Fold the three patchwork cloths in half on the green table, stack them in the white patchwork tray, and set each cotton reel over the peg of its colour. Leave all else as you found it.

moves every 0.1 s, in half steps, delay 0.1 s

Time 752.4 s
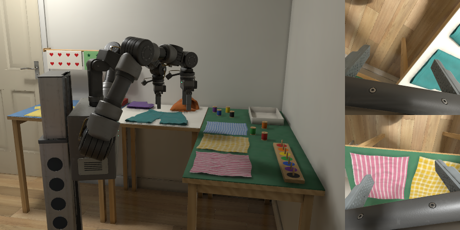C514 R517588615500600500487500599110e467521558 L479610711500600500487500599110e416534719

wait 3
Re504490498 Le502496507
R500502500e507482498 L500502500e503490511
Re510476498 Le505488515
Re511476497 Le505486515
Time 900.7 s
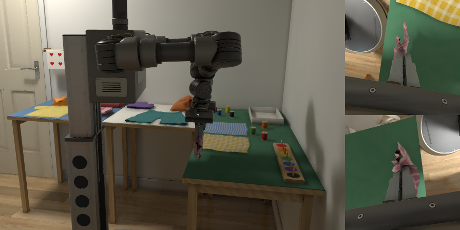C514 R528614568500600500402500518002e544518517 L536614610500600500598500482002e548516663

R500506500 L501506499
R503514500 L503514500
R507522498 L506522500
R511526497500498500500e500516500 L510528501
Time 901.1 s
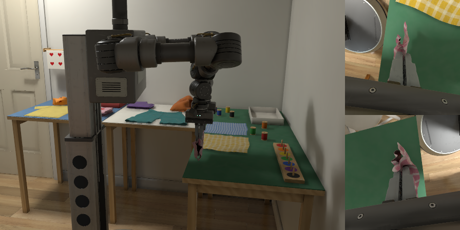C514 R529615568500600500402500518002e544519517 L536615610500600500598500482002e548517662

R517528496e501512496 L517528499
R520526496e501516493 L521526497
R525522496e501516490 L525522496
R527520494e500516492 L527520494
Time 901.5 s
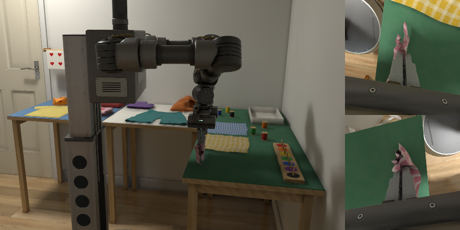C514 R532620568500600500401500517002e544522516 L539620610500600500598500482002e548522662

R528518496e500512494 L528518496
R528518496 L528518496
R527518494 L528520496
R527520494 L527520494
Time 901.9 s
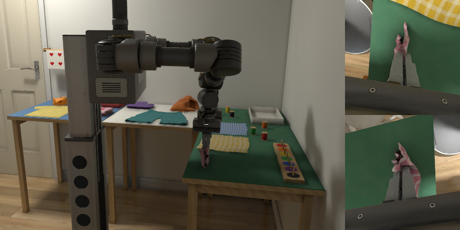C514 R537624567500600500401500517002e544525514 L545624609500600500598500482002e548525661

R525522496 L525522496e501510490
R525522496 L525522496e500508492
R524522497 L524522497
R524522497 L524522497
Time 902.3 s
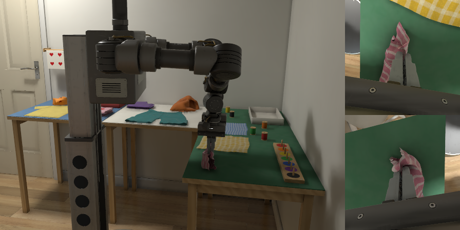C514 R542628566500600500401500517002e544527514 L550628608500600500598500482002e548527659

R522526496 L522524496
R525524496 L524524494
R524524494 L524524494
R525522496 L524524497
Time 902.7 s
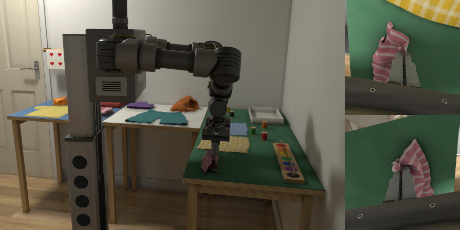C514 R546632565500600500401500517002e544530514 L554632607500600500598500482002e548530658

R524522497 L524522497
R524522497 L524522497
R522522496 L525522496
R527522494 L527520494
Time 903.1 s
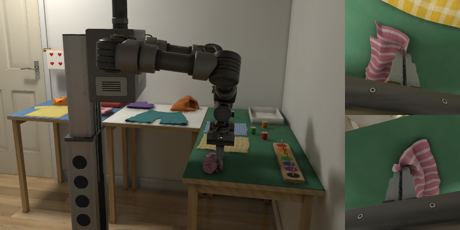C514 R552637564500600500401500517002e544534515 L559637606500600500598500482002e548534655

R527520494 L528518496
R528518496 L528518496
R528516496 L528518496
R528516496 L528516496
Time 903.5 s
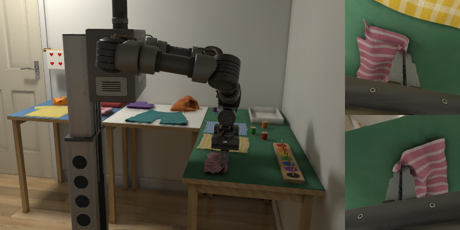C514 R557641563500600500401500517002e543536516 L564641605500600500598500482002e548537652

R524512497 L524512497
R518508498 L518508498
R510504498
L503502500
